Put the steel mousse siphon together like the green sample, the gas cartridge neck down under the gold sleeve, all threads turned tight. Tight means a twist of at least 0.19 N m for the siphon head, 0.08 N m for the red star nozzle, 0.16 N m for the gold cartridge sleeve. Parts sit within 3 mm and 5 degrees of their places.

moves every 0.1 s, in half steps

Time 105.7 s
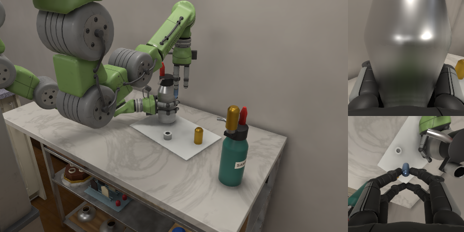C529 R510601493500600500499500600012t518486646i518514646m482506643r482494643e472565428 L505638522598500519519500402030t519527644i518481643m482480643r482519643e392602465

R512406551500442500500
R504414558500442500500e522428561
R496420565502444499500e520438565
R486440571502454499500
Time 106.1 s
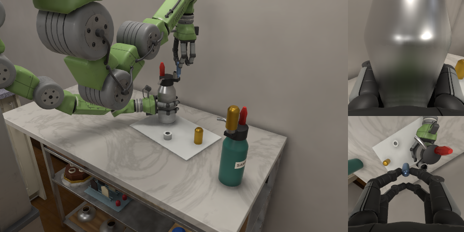C529 R511584506500600500460500592012t518486646i518514646m482506643r482494643e477549440 L505638522598500519519500402030t519527644i518481643m482480643r482519643e392602465

R480462569502468499500
R481488558502480499500
R487506540502490499500
R492510518502496499500
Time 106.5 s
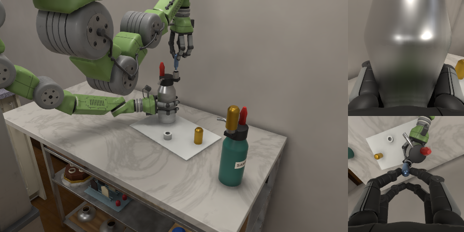C529 R508583517500600499449501586012t518486646i518514646m482506643r482494643e478544450 L505638522598500519519500402030t519527644i518481643m482480643r482519643e391602465

hold
R498498497
hold
R496498498502500499500
